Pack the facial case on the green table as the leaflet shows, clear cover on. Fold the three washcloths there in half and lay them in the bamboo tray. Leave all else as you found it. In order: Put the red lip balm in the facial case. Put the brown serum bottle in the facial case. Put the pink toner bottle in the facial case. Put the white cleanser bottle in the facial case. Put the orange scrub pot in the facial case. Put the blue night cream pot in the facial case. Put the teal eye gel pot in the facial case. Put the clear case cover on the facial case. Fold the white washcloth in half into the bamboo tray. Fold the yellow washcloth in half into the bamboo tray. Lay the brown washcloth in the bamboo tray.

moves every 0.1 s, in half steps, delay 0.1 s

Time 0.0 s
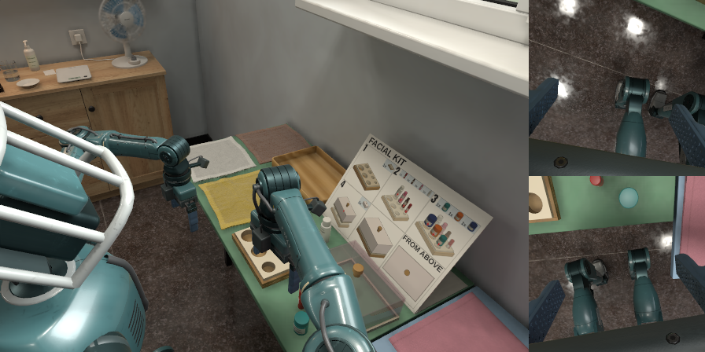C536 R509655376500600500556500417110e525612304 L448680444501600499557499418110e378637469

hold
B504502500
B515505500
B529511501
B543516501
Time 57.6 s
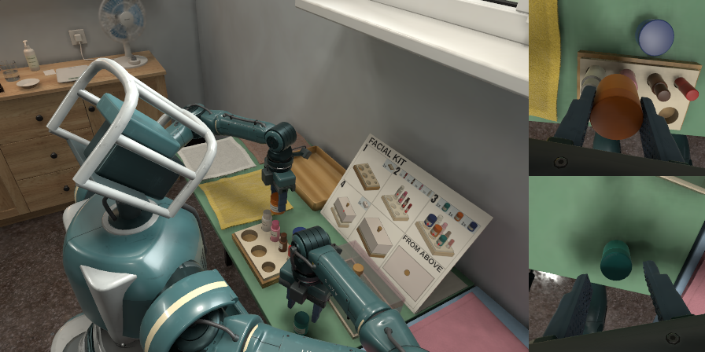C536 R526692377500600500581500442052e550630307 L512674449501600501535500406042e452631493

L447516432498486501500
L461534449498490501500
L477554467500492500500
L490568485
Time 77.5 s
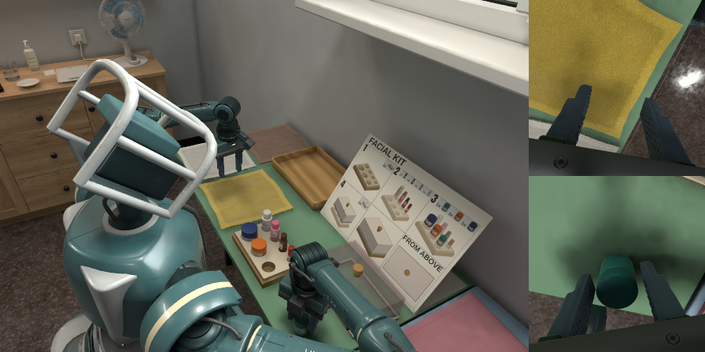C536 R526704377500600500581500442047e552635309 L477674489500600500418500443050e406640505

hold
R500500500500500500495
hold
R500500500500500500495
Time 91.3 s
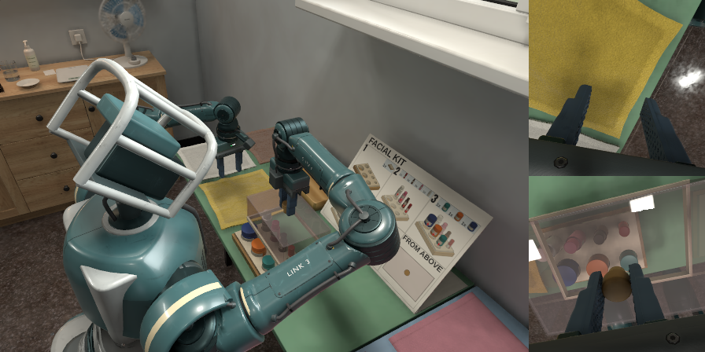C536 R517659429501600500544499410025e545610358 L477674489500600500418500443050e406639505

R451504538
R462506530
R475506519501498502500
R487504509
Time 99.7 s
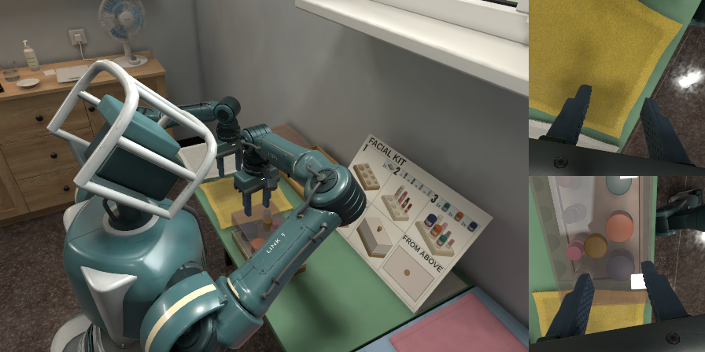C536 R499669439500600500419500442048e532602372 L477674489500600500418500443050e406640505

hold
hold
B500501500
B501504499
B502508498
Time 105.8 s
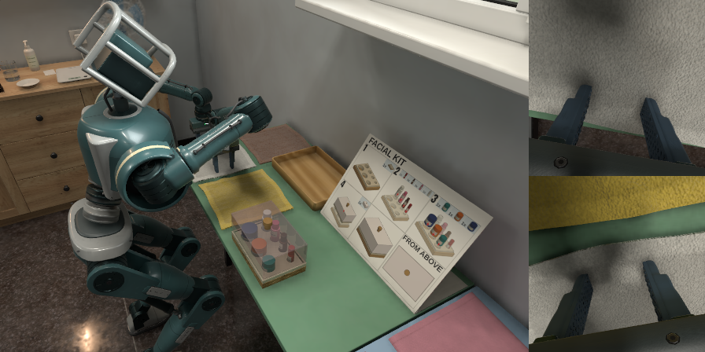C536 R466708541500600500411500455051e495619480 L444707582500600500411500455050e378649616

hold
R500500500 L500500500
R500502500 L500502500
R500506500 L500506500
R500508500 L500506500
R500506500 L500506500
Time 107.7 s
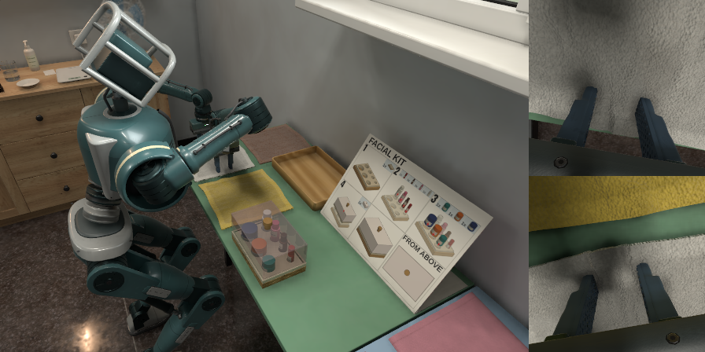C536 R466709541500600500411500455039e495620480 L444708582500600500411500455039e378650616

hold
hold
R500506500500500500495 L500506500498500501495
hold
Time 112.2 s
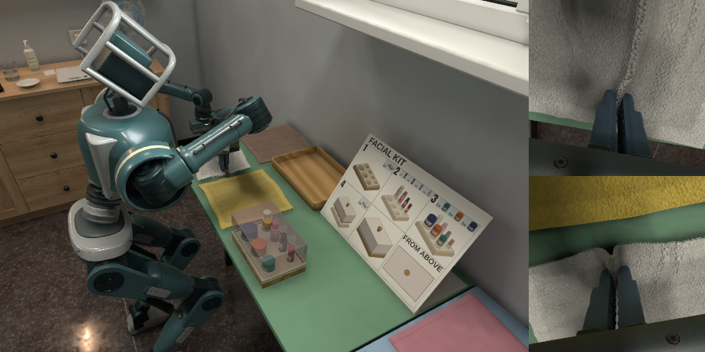C536 R467708541500600501411500455005e495619480 L444707582500600499410500455004e378650616

R500474500 L501476507
R502466499 L498468504
R503464497 L498464501
R503464497 L500464503
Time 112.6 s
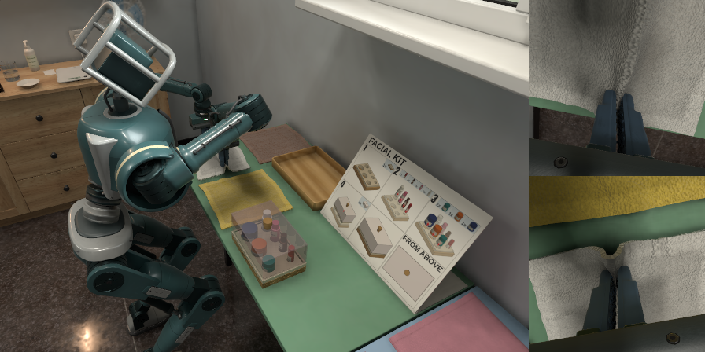C536 R467702541500600500411500455005e495617479 L444702583501600500411501455004e377648616

R500464497 L500464503501500502500
R500464497 L500464503
R500464497 L498464501
R502466499 L498464504
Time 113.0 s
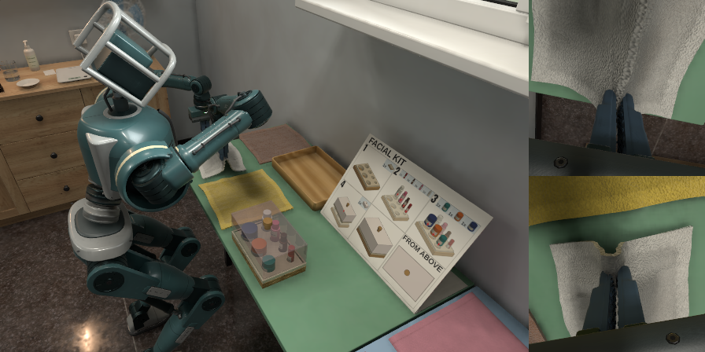C536 R467695541500600500411500455005e495613476 L444694583501600500411500455004e378647617

R503464497 L500464503
R502464496 L500464503
R503464497 L500464503
R504464499 L501466504
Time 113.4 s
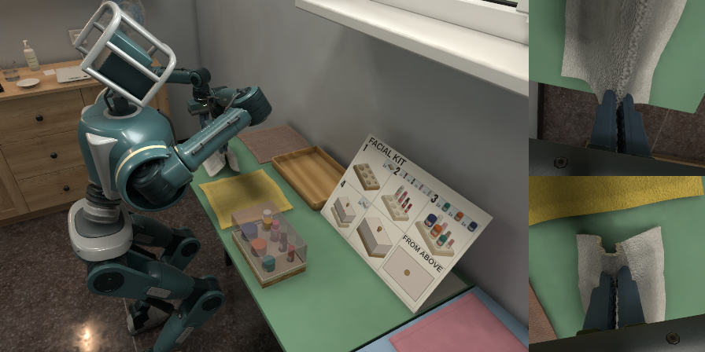C536 R467687540500600500411500455005e495610474 L444687583501600500411501455004e378645617

R506466498 L502466506
R507466499 L505466506
R510466502 L505464506
R510464502 L508464506
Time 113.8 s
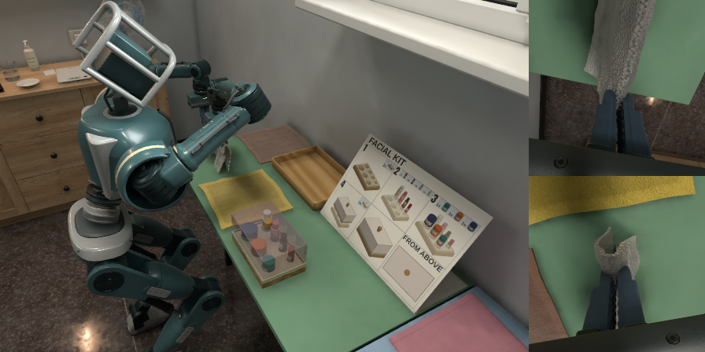C536 R468680541500600500411500455005e494608473 L445679583501600500411501455004e380643617

R511464504 L508466509
R511468504e493484495 L509468508
R511472504 L509470508
R510476502 L507476508
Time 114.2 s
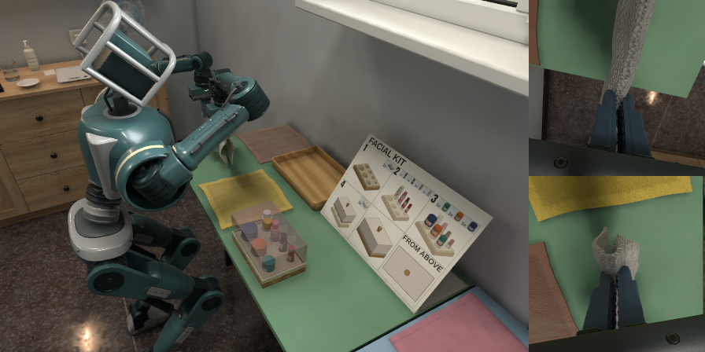C536 R470673542500600500411500455005e493605472 L447672584501600500411500455004e383641617

R508484501 L505484506
R504492499 L503492503
hold
hold
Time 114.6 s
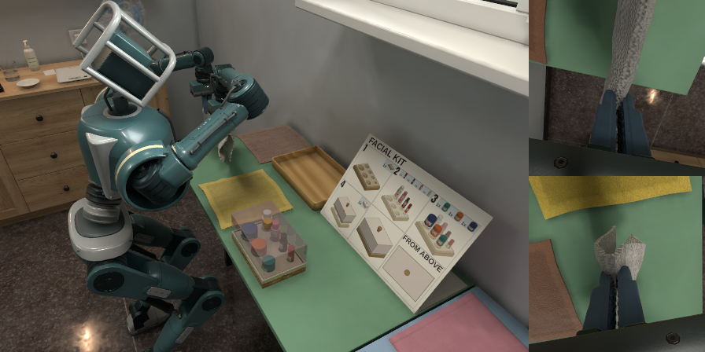C536 R471670542500600500411500455005e492604471 L448669585501600500411500455004e385640617

hold
hold
hold
hold
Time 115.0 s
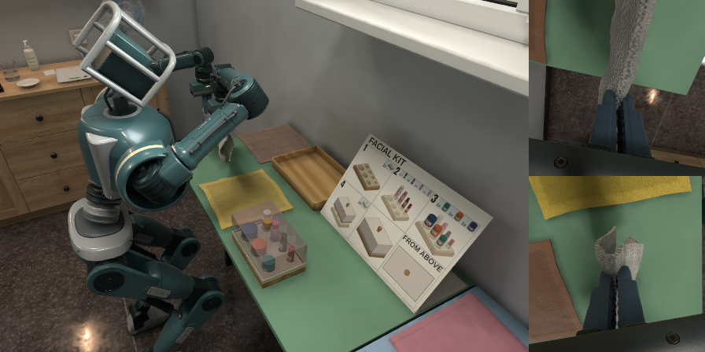C536 R471670542500600500411500455005e492604471 L448669585501600500411500455004e385640617

hold
hold
hold
hold
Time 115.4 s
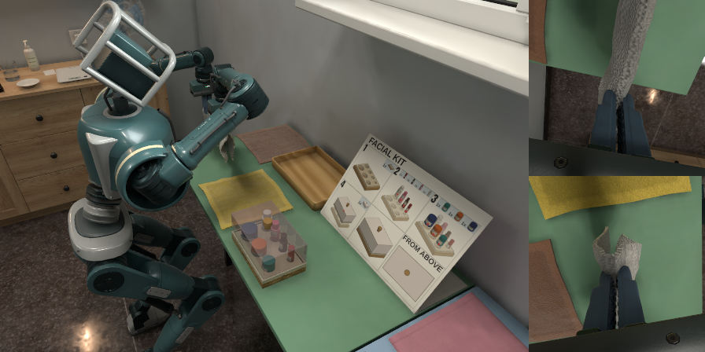C536 R471670542500600500411500455005e492604471 L448669585501600500411500455004e385640617

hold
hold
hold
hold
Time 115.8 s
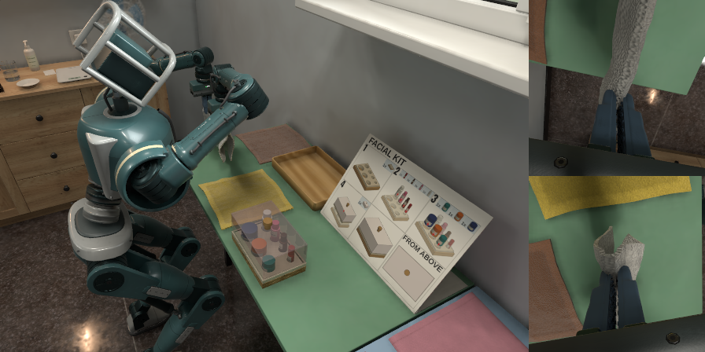C536 R471670542500600500411500455005e492604471 L448669585501600500411500455004e385640617

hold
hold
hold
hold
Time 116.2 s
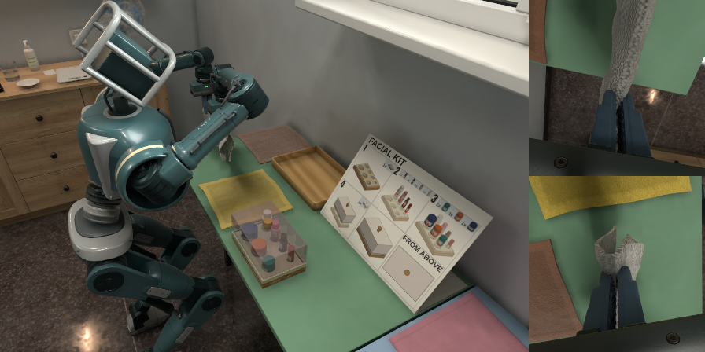C536 R471670542500600500411500455005e492604471 L448669585501600500411500455004e385640617

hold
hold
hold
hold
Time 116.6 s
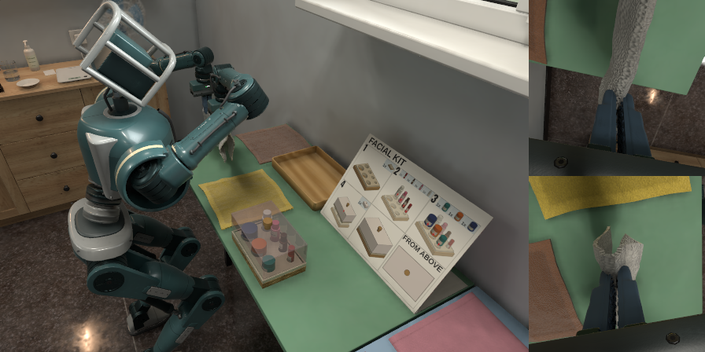C536 R471670542500600500411500455005e492604471 L448669585501600500411500455004e385640617

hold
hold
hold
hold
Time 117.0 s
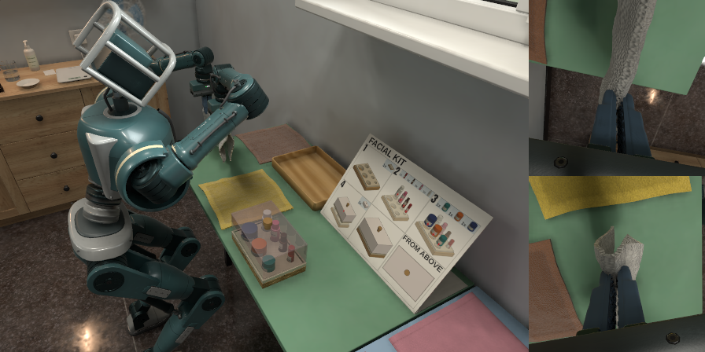C536 R471670542500600500411500455005e492604471 L448669585501600500411500455004e385640617

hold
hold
R513498494 L509498498502498499500
R525494489500500497500 L523496493503498497500
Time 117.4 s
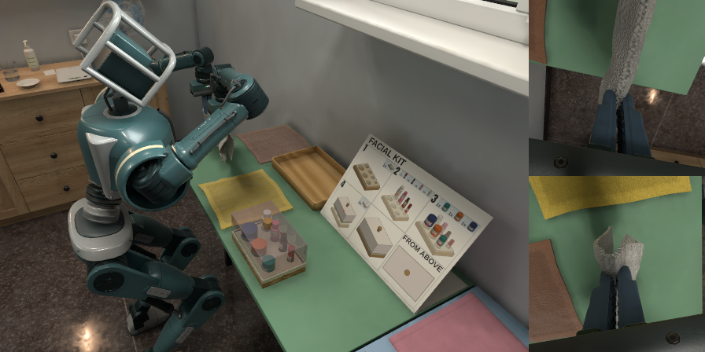C536 R471670542500600500411500455005e492604471 L448669585501600500411501455004e385640617

R542492482502500496500 L539492484505500496500e538490498
R555488478502500493500 L551488479505500496500e551482495
R566488475503500492500 L560488474505500493500e557470490
R569488472503500492500 L566488472503500492500e560474487
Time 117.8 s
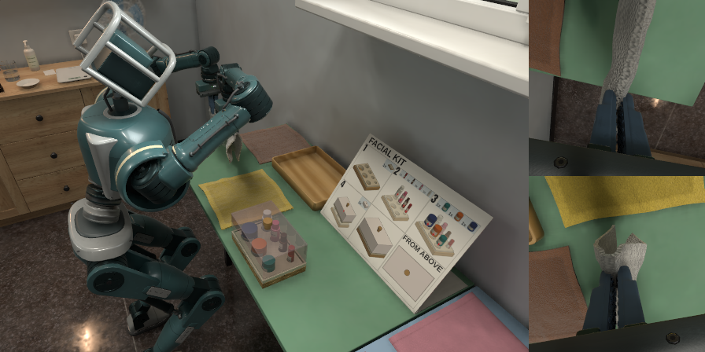C536 R480668539503600502411503455005e495603467 L457667581504600502411504455004e393638616

R569492469503500492500 L569492469505500490500e563480485
R569496469504502489500 L569496469505500490500
R567498468504502489500 L567498468505500490500
R568498465505500490500 L568500465505500490500
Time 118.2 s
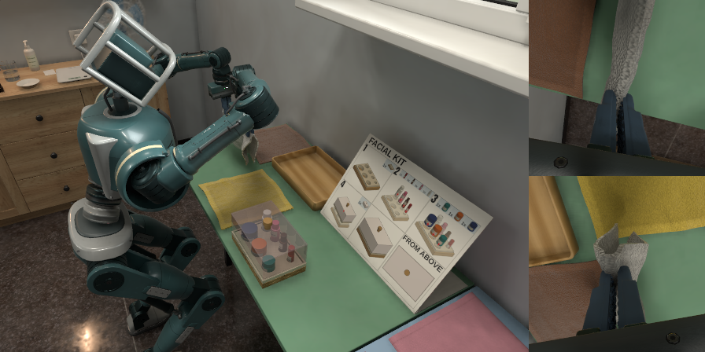C536 R494666533509599504411510456005e498603458 L470666575509599505411510455004e405634613

R569500464505500490500 L569502464505500490500
R566500464505500490500 L569502464505500490500
R566500464503500492500 L568500462505498490500
R566498464503500492500e506502455 L568500462505500490500
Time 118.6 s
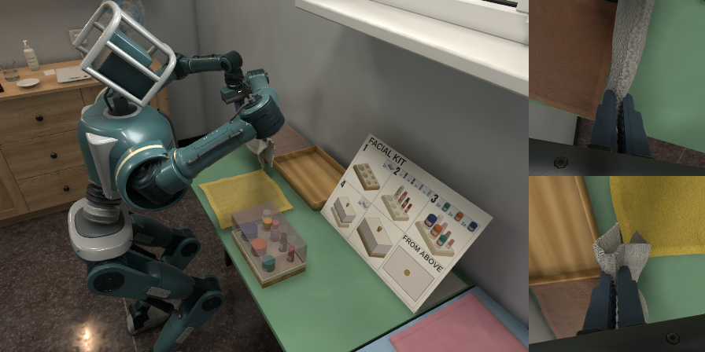C536 R507666525515599508412517456005e501604447 L484666567515599508412517455004e418633608

R566498464505500490500 L568500462505500490500
R565498465504500489500 L569500464505500490500e552490463
R566498466504500489500 L569500467506500489500e548486461
R567500471505500490500 L569500469506500489500
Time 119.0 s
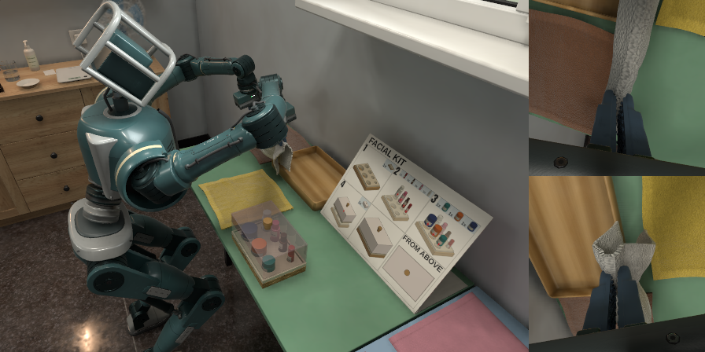C536 R521666518521597510413523456005e503605438 L498666559521597511413523456004e430631601

R567498473505500490500 L569500472504500489500
R568498478505500490500 L570500474504500489500
R568500481505500490500 L571502478505500490500
R572502482505500490500 L574502481506500489500
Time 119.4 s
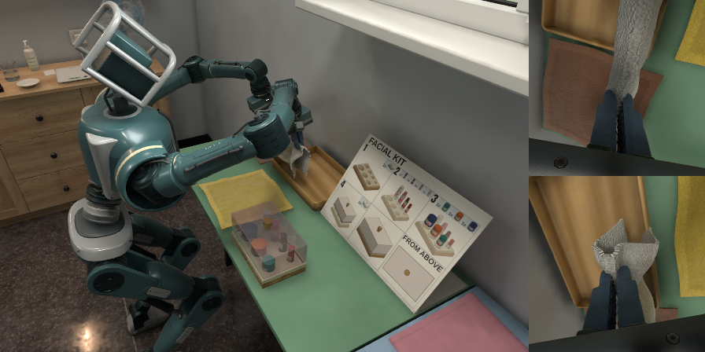C536 R535666512527595513415530457005e504608432 L512666554527595514415530457004e439630593

R575504485506500489500 L575504483506500489500
R577506488506500489500 L578508486505500488500
R577510491505500490500e507514502 L579512490505500488500
R575512495505500490500 L578514493505500488500
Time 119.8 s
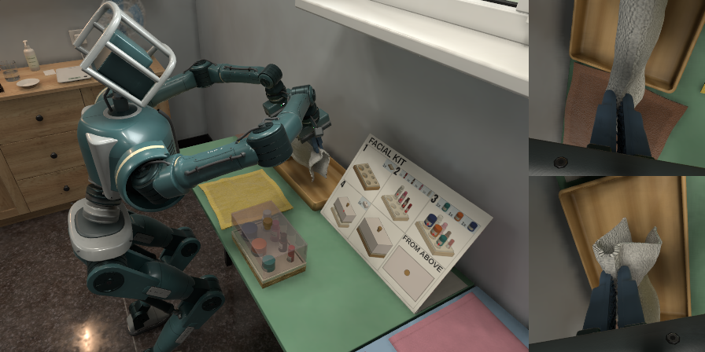C536 R551667509533593517417537458005e506612430 L528667551534593517418538458004e447630583

R572512504505500488500 L577514500506500489500
R570514508505502488500 L573516505505500490500
R567518513505500490500 L570520511505500490500
R564522516505500490500 L567524516505500490500
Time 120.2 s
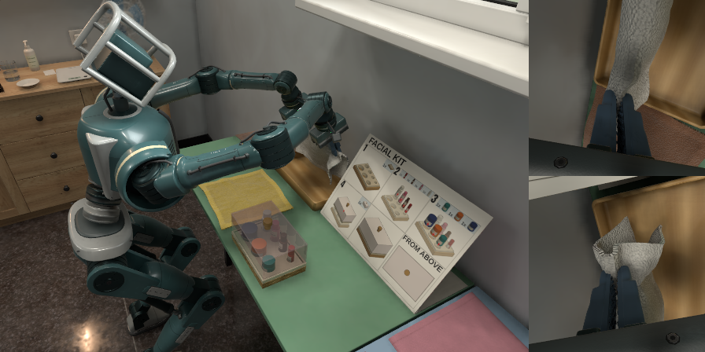C536 R566670510539590519420544460005e508616432 L543670551539590520420544459004e454632572

R558526521503500492500 L561528518503502492500
R552526521505500493500 L554530519503502492500
R541522520503500495500 L543526519
R529518515 L530518513502500496500
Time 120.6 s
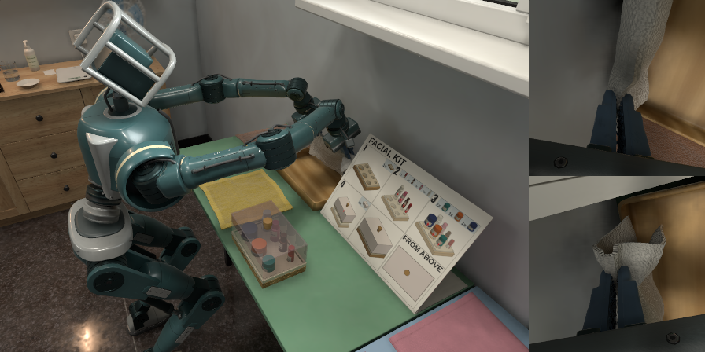C536 R577676513543588522422548461005e510622440 L555675555544587522422549461004e458636562

R514510509 L515508508
hold
R500498500502500499500 L501500502502500499500
hold
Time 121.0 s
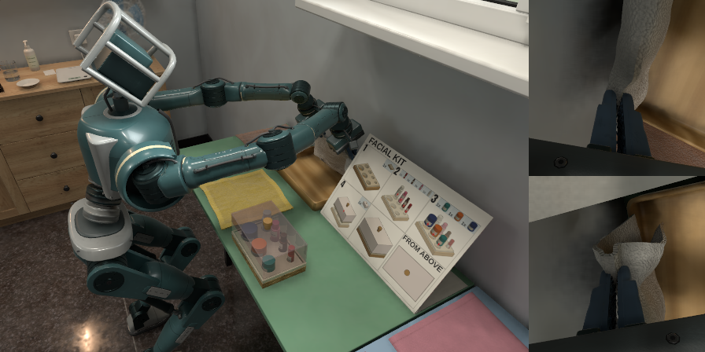C536 R580678515544587522422549461005e510624444 L558677557545587522423550461004e460637557

hold
hold
hold
hold
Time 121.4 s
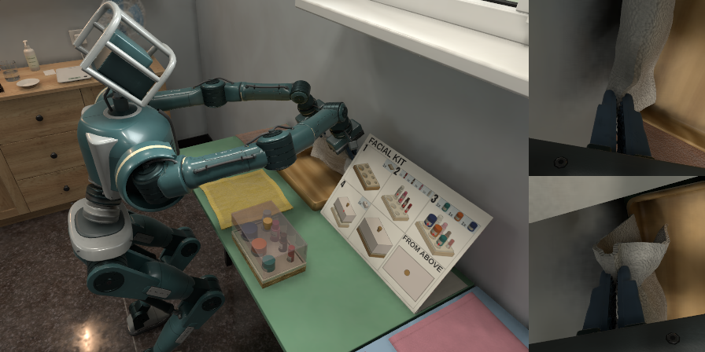C536 R580678515544587522422549461005e510624443 L558677557545587523423550461004e460637557

hold
R500500500500500497500
hold
hold
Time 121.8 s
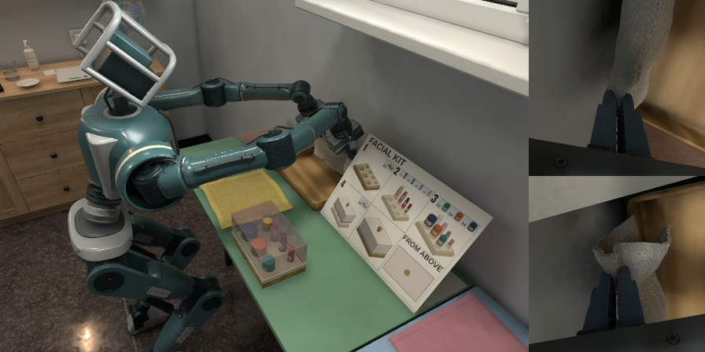C536 R580678515545587522423550461005e510624443 L558677557545587523423550461004e460637557

hold
hold
hold
hold
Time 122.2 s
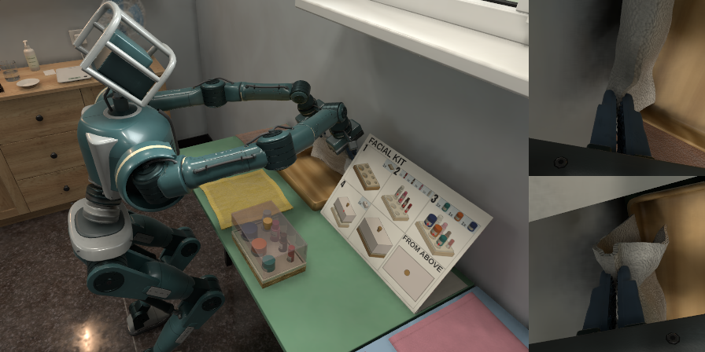C536 R580678515545587522423550461005e510624443 L558677557545587523423550461004e460637557

hold
hold
hold
hold
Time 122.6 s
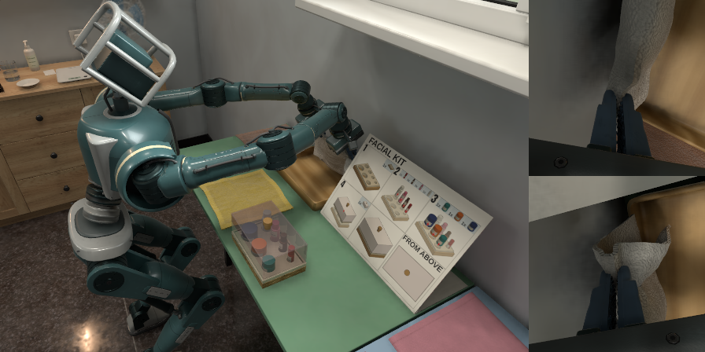C536 R580678515545587522423550461005e510624443 L558677557545587523423550461004e460637557

hold
hold
hold
hold
